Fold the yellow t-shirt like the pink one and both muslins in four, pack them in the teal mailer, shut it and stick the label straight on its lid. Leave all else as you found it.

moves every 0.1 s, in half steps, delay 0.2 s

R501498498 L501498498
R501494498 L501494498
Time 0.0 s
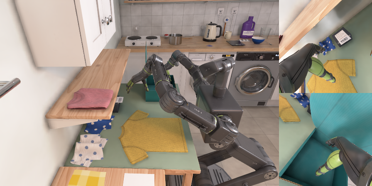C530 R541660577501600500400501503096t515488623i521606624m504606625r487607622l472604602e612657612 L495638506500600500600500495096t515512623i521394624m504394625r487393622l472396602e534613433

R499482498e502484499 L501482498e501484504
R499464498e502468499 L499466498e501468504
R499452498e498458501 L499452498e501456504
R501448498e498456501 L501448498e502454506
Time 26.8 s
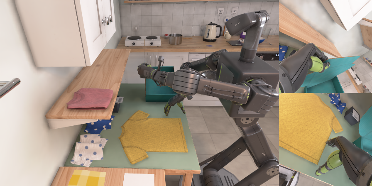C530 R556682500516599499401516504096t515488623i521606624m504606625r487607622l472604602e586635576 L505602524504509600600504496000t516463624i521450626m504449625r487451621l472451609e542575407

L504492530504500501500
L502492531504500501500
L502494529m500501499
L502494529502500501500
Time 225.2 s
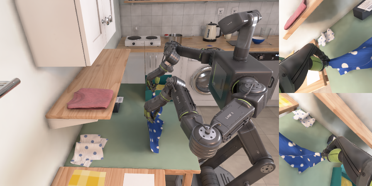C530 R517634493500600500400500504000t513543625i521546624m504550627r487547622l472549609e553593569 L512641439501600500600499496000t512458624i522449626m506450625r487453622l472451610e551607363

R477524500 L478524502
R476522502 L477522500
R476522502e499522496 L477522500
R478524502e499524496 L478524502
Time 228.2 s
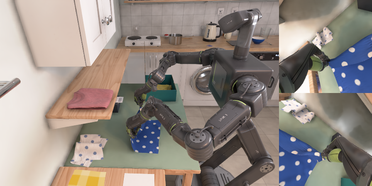C530 R499661494499600501400499508000t513543625i521546624m504550627r487547622l472549609e552610565 L489666440499600500600501491000t512458624i522449626m506450625r487453622l472451610e550617370

R534512495500504500500e502510499 L520504499500504500500
R534514495500504500500 L522508498500504500500
R532514495500504500500 L522510496500504500500
R532512495 L520508497500504500500
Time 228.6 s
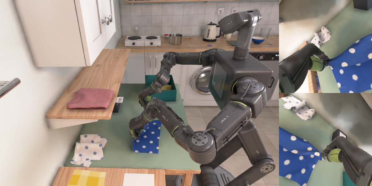C530 R506664493500600500401500512000t513543625i521546624m504550627r487547622l472549609e552611565 L493668440499600500599501488000t512458624i522449626m506450626r487453622l472451610e552618368

R532516495502502499500 L522508498e506498492
R530518496500504500500 L522512498500502500500
R528520497 L520514497500502500500
R526524497 L522518496499504498500
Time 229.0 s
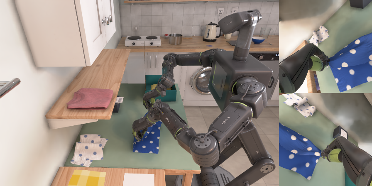C530 R513668492500600501401500514000t513543625i521546624m504550627r487547622l472549609e553614565 L497670439499600500599501486000t512458624i522449626m506450626r487453622l472451610e554619365

R526524497502502499500 L522516498
R526524495 L522516498500502500500
R526522495500502500500 L522518496
R526522497 L520518497
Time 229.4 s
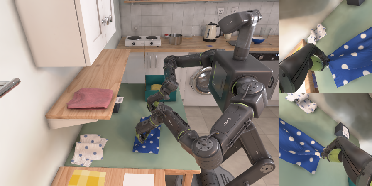C530 R518673492500600501401500516000t513543625i521546624m504550627r487547622l472549609e553618564 L501674439500600500599500484000t512458624i522449626m506450626r487453622l472451610e556620364

R524524498 L518518499500502500500
R520528499 L516520498
R518530497e503514495 L516522498
R518528497e502512493 L516522498
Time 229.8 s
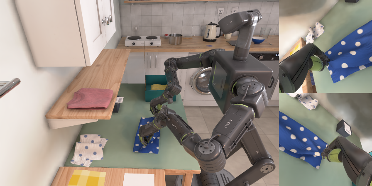C530 R523678491500600500401500517000t513543625i521546624m504550627r487547622l472549609e554622564 L505679438500600500598500483000t512458624i522449626m506450626r487453622l472451610e558622362

R518526497e503514495 L514522498
R510516499 L508512498
R504504501
hold
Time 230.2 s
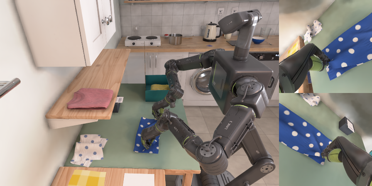C530 R527685490500600500401500517000t513543625i521546624m504550627r487547622l472549609e555625563 L508684437500600500598500483000t512458624i522449626m506450626r487453622l472451610e560625362

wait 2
L502498501
R502502501 L502500501
R505508503 L504504501
R507510502 L504508501
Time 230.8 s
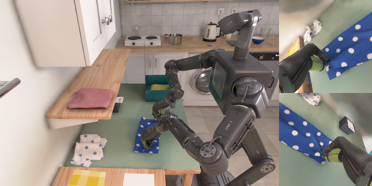C530 R527685490500600500401500517000t513543625i521546624m504550627r487547622l472549609e555625563 L508684437500600500598500483000t512458624i522449626m506450626r487453622l472451610e560625361

R507512502 L504510501
R507512504 L504510501501498502500
R507512504 L506510500
R505508503 L506506500
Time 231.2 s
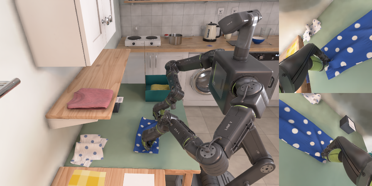C530 R528688491500600500401500517000t513543625i521546624m504550627r487547622l472549609e556627563 L508686437500600500599500483000t512458624i522449626m506450626r487453622l472451610e560626362

R502504501500502500500
R502500501
hold
hold
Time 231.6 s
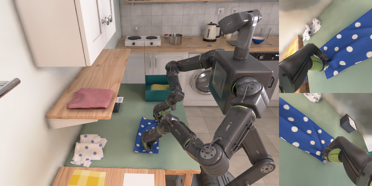C530 R528689491500600500402500517000t513543625i521546624m504550627r487547622l472549609e557628563 L509688437499600500599501484000t512458624i522449626m506450626r487453622l472451610e561627362

hold
L500500500
R502500499
L502500501
L502500501
hold
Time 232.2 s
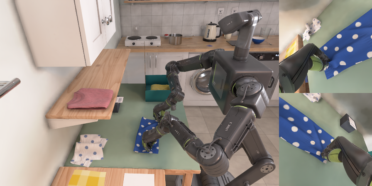C530 R528690491500600500402500517000t513543625i521546624m504550627r487547622l472549609e557628563 L508688437499600500599501484000t512458624i522449626m506450626r487453622l472451610e561627362

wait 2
R502498501t506536481i497484491m501489493r500502500l500502500 L504498501t507468483i497520490m499509495r500498500l499498500
R504498501t504515492i499499498m500501497r499511501l499509501 L506498500t505487494i498504497m499497499r500492500l498490501
R508498500t502490499i501515501m499514499r499516501l499520501 L508498498t503513500i499485500m499481501r500478501l499480501
R508500500t501481500i499520500m499516499r500516500l500520500 L508498498t503523501i499480500m500478500r499477500l500479500
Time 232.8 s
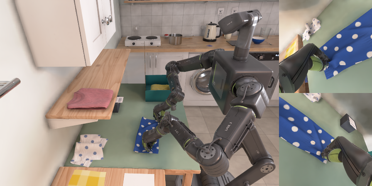C530 R528690491500600500402500517000t513543625i522546624m505551627r487547622l472549609e557628563 L509688437499600500599501484000t512458624i522449626m505450626r487453622l472450610e561627362

R506500500t501476501i500517501m500516500r501509499l501512499 L508498500t504526502i499480499m500481500r500484499l501487499
R506498500t500486500i499510500m500508500r501508499l501505499 L508498500t501514501i500489499m500492499r501493499l502493499
R508498500t500496500 L508498500t500503500i500497500r501497500l501496499
R508498498r500504500 L508498500m500501500
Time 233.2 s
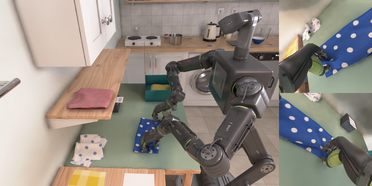C530 R529690491500600500402500517024t515528624i521566625m504568625r487565622l472570610e557629563 L510688437499600500599501484033t515477624i521430626m504428626r487429622l471428610e562628361

R508498498 L508498500
R506498500 L508498498
R506500500 L510500497
R508500500 L510500499
